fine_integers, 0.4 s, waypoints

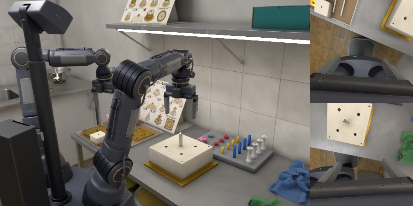R 364 -323 333, 0 0 -100, 0 -100 0, 110. L 311 19 326, 0 0 -100, 0 -100 0, 110. Base. Camera -588 -783 749, 81 49 -33, 51 -86 -3
36401,-32251,33323,-31378,18,74,11000,31099,1910,32642,-31387,-2,69,11000,0,0,0

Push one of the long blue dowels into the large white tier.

35926,-31995,33557,-31402,16,14,11000,30623,2195,32744,-31413,0,16,11000,1919,-797,282
